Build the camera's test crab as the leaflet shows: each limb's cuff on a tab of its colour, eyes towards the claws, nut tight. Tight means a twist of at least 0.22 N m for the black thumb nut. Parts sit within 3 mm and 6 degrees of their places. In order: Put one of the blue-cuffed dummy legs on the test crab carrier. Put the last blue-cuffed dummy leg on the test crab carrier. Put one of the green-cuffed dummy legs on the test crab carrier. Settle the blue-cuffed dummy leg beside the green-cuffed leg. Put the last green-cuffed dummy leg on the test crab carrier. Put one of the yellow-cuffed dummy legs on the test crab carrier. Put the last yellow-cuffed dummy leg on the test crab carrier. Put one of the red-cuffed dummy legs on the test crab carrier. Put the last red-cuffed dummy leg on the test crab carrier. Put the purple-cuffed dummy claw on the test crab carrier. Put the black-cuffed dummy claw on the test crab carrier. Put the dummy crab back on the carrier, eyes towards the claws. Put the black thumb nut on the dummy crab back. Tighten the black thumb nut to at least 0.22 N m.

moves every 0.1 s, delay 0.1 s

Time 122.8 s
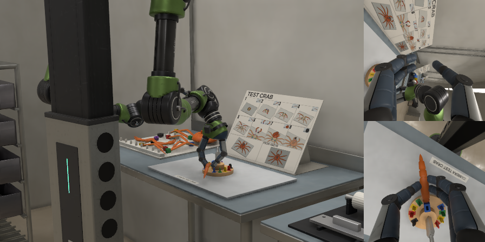C511 R520623692481596477408491538009t500487644i512513646m488513647e481563632 L505580754599512495512401494032t500525646i512476646m488476646e383559711

R499507500501500500500
R499507500
R499507500
R500507500
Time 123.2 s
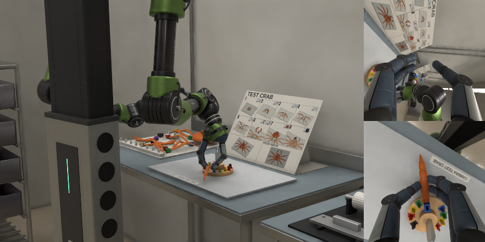C511 R519626693481596478408490538009t500487644i512513646m488513646e481563632 L505579754599512495512401494032t500525646i512476646m488476646e383559711

R500507500
R500507500
R499506499
R499504499
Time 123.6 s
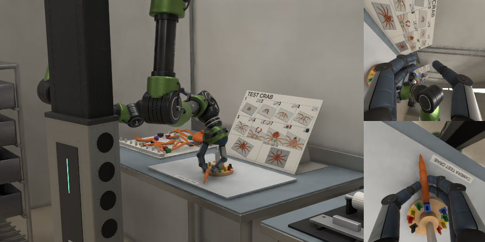C511 R520628693481596478408490538009t500487644i512512646m488513646e481563633 L505579754599512495512401494032t500525646i512476646m488476646e383559711

hold
hold
Rt500518492i500481491m500481491
Rt500504498i500495498m500495498
Rt500499500i500501500m500501500
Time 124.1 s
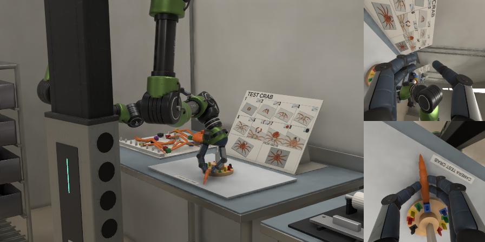C511 R519629693481596478408490538009t500487644i512513646m488513646e481563633 L505580754599512495512401494032t500525646i512476646m488476646e383559711

Rt500498500i500502500m500502500
Rt500497500i500503500m500503500
Rt500496500i500506500m500506500
Rt500494501i500506500
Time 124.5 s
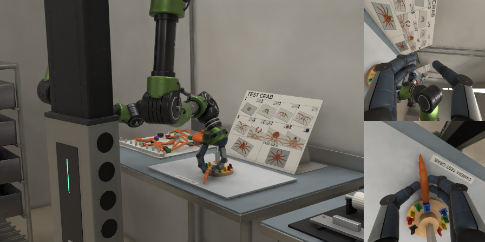C511 R519629693481596478408490538014t500484644i512515647m488516647e481563633 L505580754599512495512401494032t500525646i512476646m488476646e382559711

R500500500t500497501i500504500
Rt500498501
hold
hold
R501493501 L493497500t500495500i500504500m500505500
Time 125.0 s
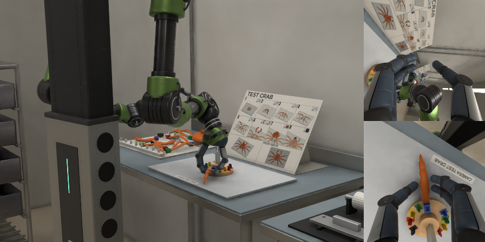C511 R519629693481596478408490538024t500479645i512520647m488521647e481563633 L505579754599512495512401494032t500525646i512476646m488476646e382559711

R503487503 L487495501
R507486504501502499500 L485494502i500504500
R514488505503505498500 L487495505500500502500t500496499
R528484508507510495500 L489494515503501508500t500488496i500509498m500508498
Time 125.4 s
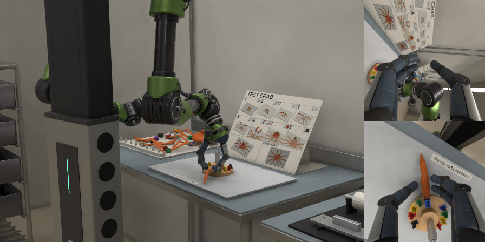C511 R521626693481596479408490539025t500479645i512520647m488521647e481563633 L502578754599512495512401494023t500520646i512480646m488480646e382558708

R543476510511515492500 L489493526506500516500t500496499i500502500m500502500
R557468507514519489500 L493494535510499526500t500503501i500500501m500500501
R565463501515522487500 L497496537513498532500i500497501m500497501
R569461493514522485500 L500497537516497535500
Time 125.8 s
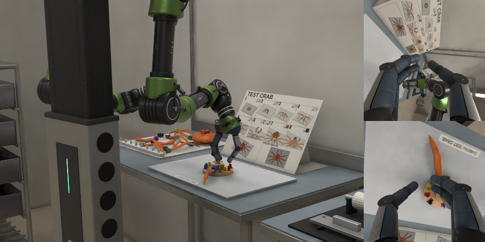C511 R535618697487599494415492553025t500479645i512520647m488521647e480564637 L499577762595532496531406486017t500517645i512483646m488483647e386557702

R569460486513523484500 L500497536518496535500
R567459478512522483500 L500497537520495535500
R564458471511522483500 L500498539523495534500
R560457463509521483500 L501500545527496531500
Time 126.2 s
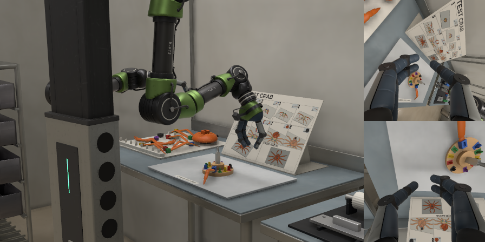C511 R559605693505599511431495572025t500479645i512520647m488521647e479565644 L499577775575566510565430471021t500520646i512482647m488482647e392560706

R557457458508521483500 L501505551530499528500
R552456453507521482500 L500515557529503522500
R548456448506521482500 L500525560526508517500
R542456444504520482500 L499538559518513513500
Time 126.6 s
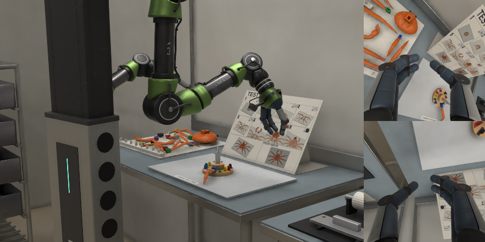C511 R579590679527595517450498586025t500479645i512520647m488521647e481565649 L499580792552578534582465454021t500520646i512482647m488481647e399564717

R537456440503520482500 L499547554510516512500
R531455438502520483500 L500551545496517516500
R527454435502520483500 L501551537484517520500
R521455434501519483500 L501546531474516526500
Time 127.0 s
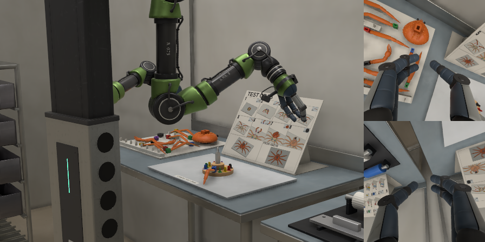C511 R592576660548587513471502596025t500479645i512520647m488521647e484566652 L499596810546583531576482437021t500520646i512482647m488481647e411566730

R516456434500518484500 L501542526470515529500
R510460440499516485500 L501537523471513530500
R505465446498514487500 L501535519474511528500
R501472456498512490500 L501532515480509524500
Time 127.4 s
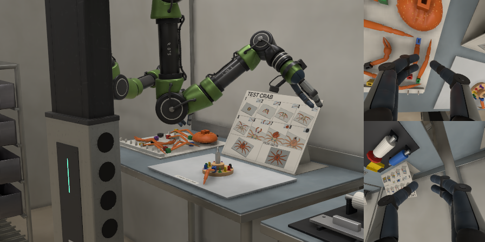C511 R598561639564577503491504599025t500479645i512520647m488521647e488566653 L499611818519598495570483430021t500520646i512482647m488481647e427561757

R499478466499509492500 L500530511486507518500
R498485478499506495500 L499527505492505512500
L498525501
L498517499
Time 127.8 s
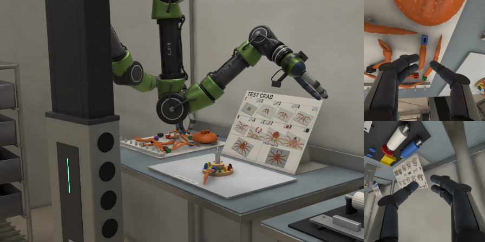C511 R599554628570571495501506600025t500479645i512520647m488521647e489566654 L499621822498598478567485428021t500520646i512482647m488481647e441550776

hold
L499502499500500500500
hold
hold
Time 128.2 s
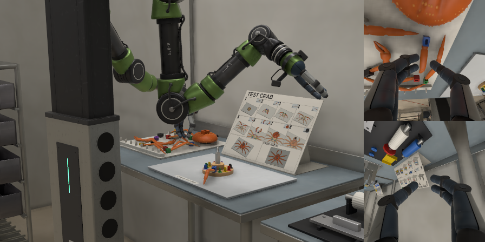C511 R598554627571571494501506600025t500479645i512520647m488521647e489566653 L498625822497597478567486427021t500520646i512482647m488481647e442548778

hold
L499508498
L498516496
L498521495
L498520495
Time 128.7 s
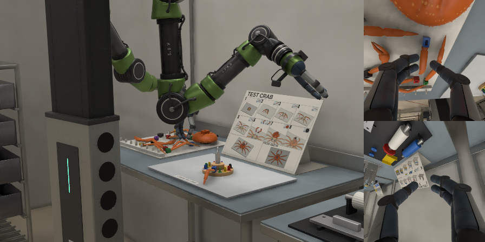C511 R599554627571571494501506600025t500479645i512520647m488521647e489566653 L498627821496597478567486427021t500520646i512482647m488481647e443547778

L498513496
L499506498501500499500
hold
L499500499t500496500i500504500m500504500
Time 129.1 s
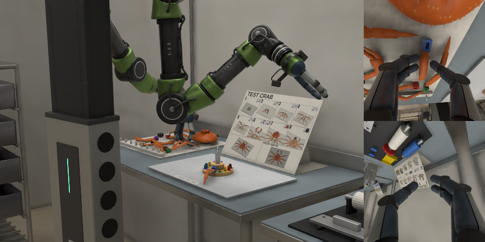C511 R599554627571571494501506600025t500479645i512520647m488521647e489566654 L498632820497597478567486427021t500520646i512482647m488481647e444546779

Lt500495500i500505500m500505500
Lt500495500m500505500
Lt500495500i500505500m500505500
Lt500494497i500505498m500505498
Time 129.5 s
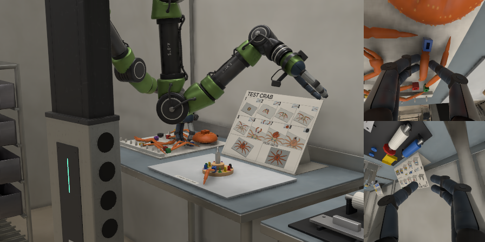C511 R598554627571571494501506600025t500479645i512520647m488521647e489566654 L498633820497598478567486427014t500516646i512485647m488485647e443547779

Lt500482491i500514494m500514494
Lt500471482i500523488m500523488
Lt500469481i500526487m500526487
Lt500471483
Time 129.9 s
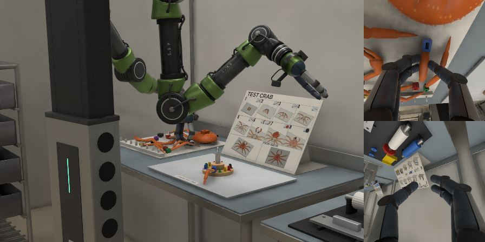C511 R599554627571571494501506600025t500479645i512520647m488521647e489566654 L498633820497598478567486427010t500513644i512486646m488486646e443547779

Lm500526487
hold
hold
L499489499
L499477498
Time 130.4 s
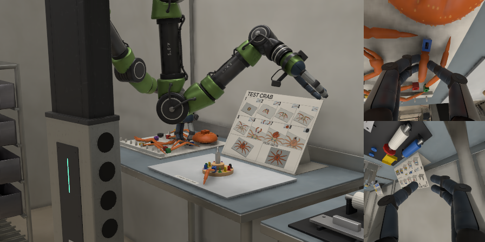C511 R598554627571571494501506600025t500479645i512520647m488521647e489566654 L498633820497598478567486427009t500512643i512486646m488486646e443547779

L500463493502501498500
L500457485506502496500
L500459473512504490500t500478488i500532483m500511495
L500466461519505485500t500479488i500535480m500504499
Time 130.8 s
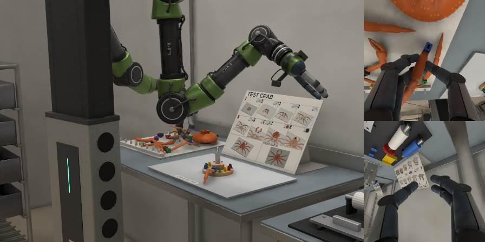C511 R599554627571571494501506600025t500479645i512520647m488521647e489566654 L498623819499598481566486426000t500507641i512483647m488501640e440552772

L500476449525505478500
L500484440529506473500
L500490434530508470500
L501494430529510469500
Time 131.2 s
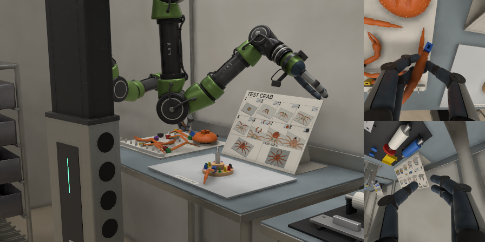C511 R599554627571571494502506600025t500479645i512520647m488521647e489566654 L500614805519598506560493420000t500507641i512483647m488500641e424564748

L502496426522512474500
L502498423514514481500i500536479m500504498
L504499421505516489500
L505500420499518495500
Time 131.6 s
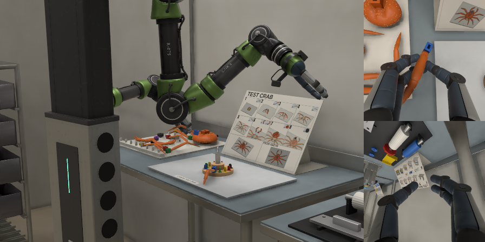C511 R598554627571571494502506600025t500479645i512520647m488521647e490566653 L501612781549583527548500412000t500507641i512483647m488500641e403565723

L506500421494518503500
L506499421491518511500
L507500424489517521500t500479489i500536478m500503499
L508500427488516530500
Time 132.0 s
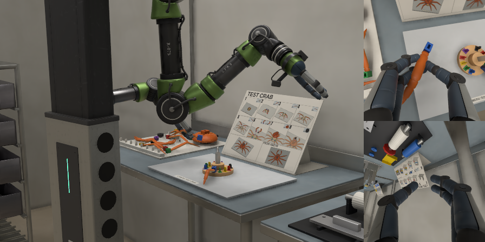C511 R599554627571571494501506600025t500479645i512520647m488521647e490566653 L504612754553584514530497405000t500507641i512483647m488499641e394564722

L509502429490514536500
R500500500 L509504430494513538500
L508512436498511532500
L506521445500509524500i500537477m500503499
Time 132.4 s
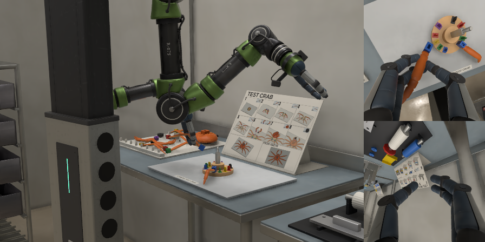C511 R598554627571571494502506600025t500479645i512520647m488521647e490566653 L506613730520598497515494401000t500507642i512483647m488499642e408566731

L503527462500506514500
L500528479500503507500
L498520492
Lm500502500
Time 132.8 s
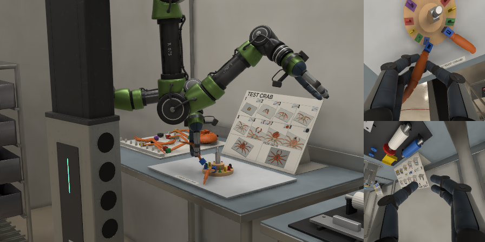C511 R599554627571571494501506600025t500479645i512520647m488521647e490566653 L508621715498600497508497400000t500507642i512483647m488499642e421566732

L500506500t500476485i500528487m500512493
L500501500
hold
Li500529486
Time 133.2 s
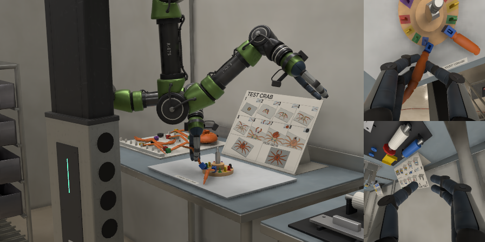C511 R599554627571571494501506600025t500479645i512520647m488521647e490566653 L508624715498600497508497400000t500506641i512484647m488500641e421565732

L498497500
L498491500
L498488499500499497500
L498492499500496491500
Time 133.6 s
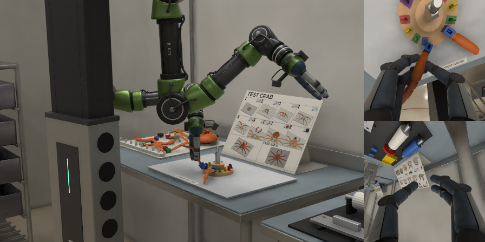C511 R599554627571571494501506600025t500479645i512520647m488521647e490566653 L508623715498600497508497400000t500506641i512483647m488501641e421565732

L497498499500494486500
L496502499500493483500
L496503499500492482500i500531485m500509495
L497503500500492482500
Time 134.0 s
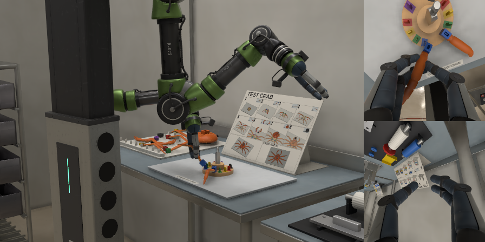C511 R599554627571571494501506600025t500479645i512520647m488521647e490566653 L507621714511599497512496401000t500506641i512483647m488501641e413566732

L498503500500492482500
L499504500500492481500
L499504500500492481500
L499505501500492481500
